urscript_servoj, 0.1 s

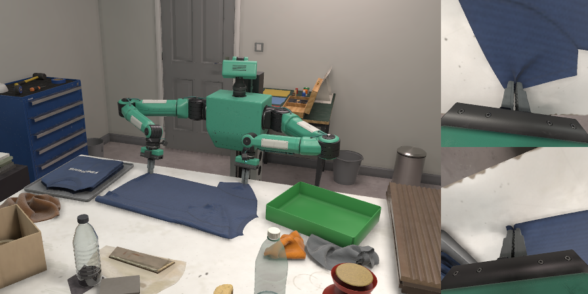R joints 91 69 -98 127 -104 79 -117, 485 -320 816, 20 -2 -98, 6 100 0, 2. L joints 87 49 -95 140 -106 86 -91, 398 166 816, 18 -2 -98, -5 -100 1, 5. Torso joints 496. Base. Camera 2149 744 1687, -87 -35 -35, -38 92 2
servoj([1.5921, 1.2121, -1.7023, 2.2220, -1.8179, 1.3851, -2.0414]) # right
rq_move(250) # right
servoj([1.5266, 0.8613, -1.6499, 2.4459, -1.8569, 1.5053, -1.5946]) # left
rq_move(244) # left
set_torso([0.496])
set_base([0.000, 0.000, 0.0000])

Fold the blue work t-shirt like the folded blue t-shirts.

servoj([1.5876, 1.2090, -1.7042, 2.2224, -1.8203, 1.3803, -2.0372]) # right
rq_move(254) # right
servoj([1.5243, 0.8608, -1.6528, 2.4443, -1.8599, 1.5049, -1.5955]) # left
rq_move(240) # left
